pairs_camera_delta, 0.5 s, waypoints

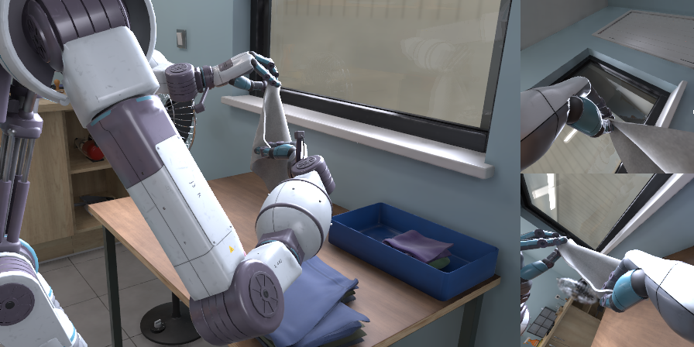R 12 -65 1358, -80 -13 58, 59 -23 77, 0, tips 21 44 154, 30 62 155, 5 60 155. L 35 -253 1387, 81 26 52, -54 68 51, 0, tips 21 -45 155, 30 -63 155, 6 -61 154. Base. Camera 619, 2 -95 -31

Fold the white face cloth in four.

R: position x=+1 y=-1 z=-4 rotation rx=-7.3 ry=+9.5 rz=-8.4 thumb thumb_x=+2 thumb_y=+18 thumb_z=-5 index index_x=+0 index_y=-9 index_z=-3 middle middle_x=+1 middle_y=-4 middle_z=-2 | L: position x=-20 y=+8 z=+32 rotation rx=-2.5 ry=-6.0 rz=+0.3 thumb thumb_x=+2 thumb_y=-18 thumb_z=-6 index index_x=-1 index_y=+11 index_z=-3 middle middle_x=+1 middle_y=+4 middle_z=-1 | base forward=+0 left=+0 turn_left=+0.0
